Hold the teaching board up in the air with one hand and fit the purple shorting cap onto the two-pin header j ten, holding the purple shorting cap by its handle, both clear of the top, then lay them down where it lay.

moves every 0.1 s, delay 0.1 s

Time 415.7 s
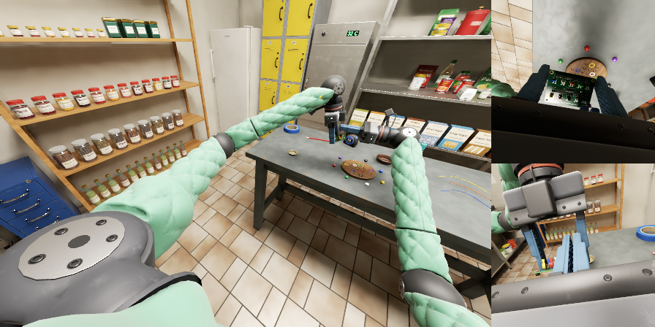C536 R602576419415502553553498585003e615631282 L598589414526596486554498584069e470586397

hold
L500498499
R500499498500501502500
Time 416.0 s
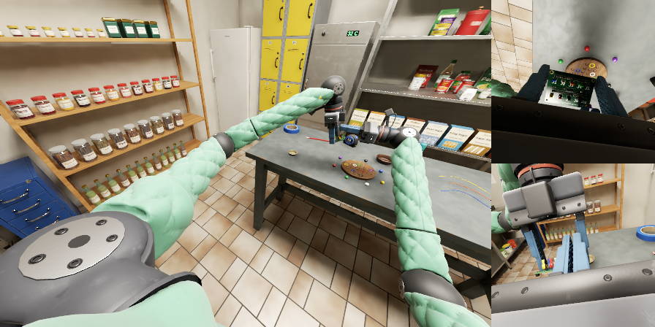C536 R602576419415502553553498585003e615631282 L598589414526596486554498584069e470586397

R500499497501503505500
R500499496502503505500
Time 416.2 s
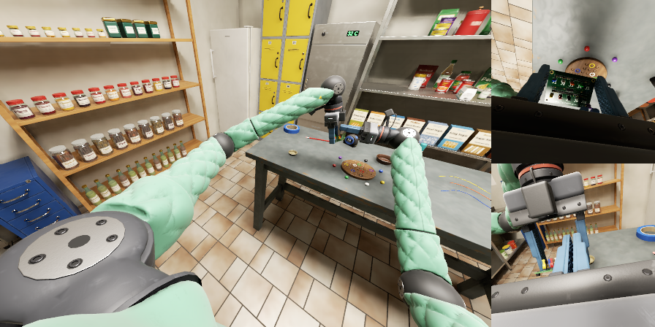C536 R602576419416500554554499584003e615632282 L598589414526596486554498584069e470586397

R501499496
R501500498501500501500
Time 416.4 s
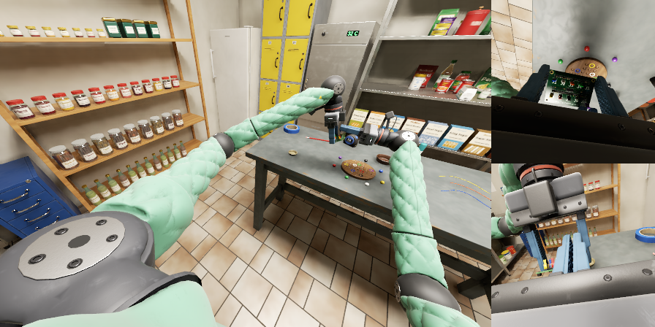C536 R602576418417497556556499583003e613635281 L598589414526596486554498584069e470586397

R501500498
hold
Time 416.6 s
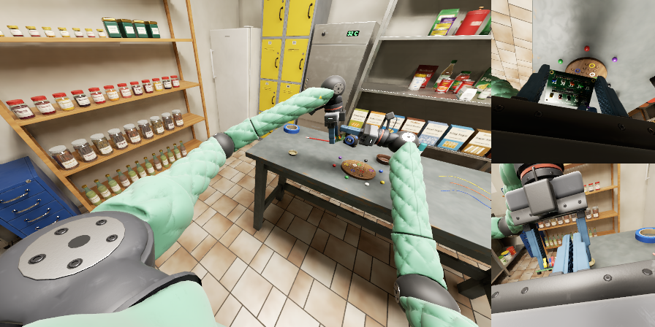C536 R602576418417496555555499583003e613635281 L598589415526596486554498584069e470586397

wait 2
R501498498
R502499499
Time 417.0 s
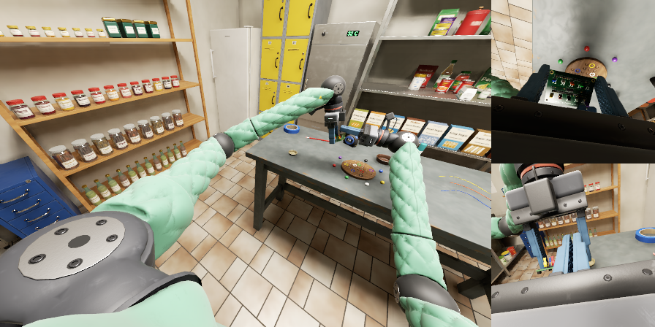C536 R603576418417496555555499583003e613635281 L598589414526596486554498584069e470586397

R502500499
R501500498
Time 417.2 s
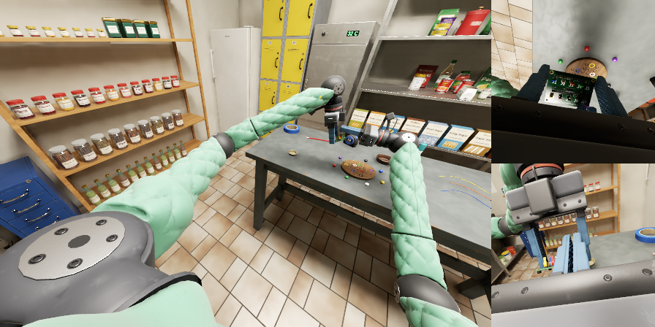C536 R603576418417496555556499583003e613635281 L598589414526596486554498584069e470586397

R501500497
R502500497
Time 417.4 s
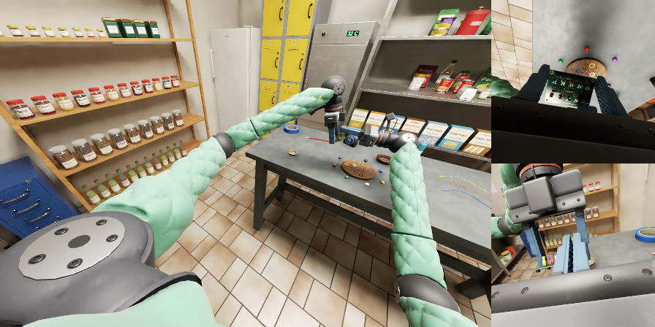C536 R603577418417496555555499583003e613636281 L598589414526596486554498584069e470586397

R502501497
R502501498
